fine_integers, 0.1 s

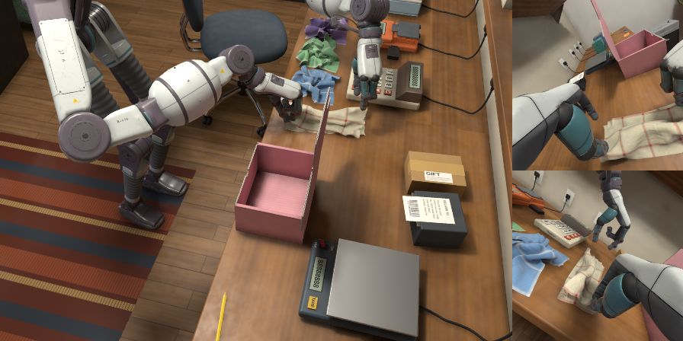R 654 -22 793, 20 5 -98, 95 25 20, 0, tips 21 47 154, 25 64 155, 9 56 78. L 833 77 855, 3 -5 -100, -52 85 -6, 30, tips 21 -23 153, 22 -93 154, 9 -54 93. Base. Camera 1004 -1024 1743, -28 60 -75, 91 42 0
65410,-2182,79270,18311,23847,2438,0,2075,4678,15360,2500,6440,15505,865,5624,7847,83274,7742,85508,-8456,30118,-858,3047,2116,-2285,15325,2179,-9309,15442,892,-5435,9298,0,0,0

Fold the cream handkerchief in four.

65373,-2695,79270,18313,23844,2436,0,2285,6397,14782,2762,4896,14925,867,5626,7837,83275,7746,85506,-8456,30118,-858,3078,2129,-2256,15327,2148,-9364,15415,891,-5433,9307,-1,-8,0
